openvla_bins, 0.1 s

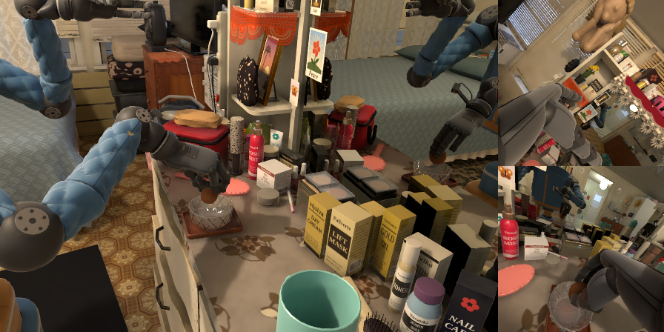R -87 43 884, 16 72 68, 98 -4 -19, 21, tips 16 26 124, 25 63 125, 6 65 125, -13 40 66. L -270 -376 895, 90 23 -37, -43 37 -82, 96, tips 17 13 122, 29 -106 124, 6 -107 125, -18 -107 121. Camera 1369, 4 -89 -45

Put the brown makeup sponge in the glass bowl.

127 130 129 126 128 130 16 128 128 128 128 128 128 128 128 128 128 128 128 128 128 128 128 128 128 255 128 128 128 128 128 128 128 128 128 128 128 128
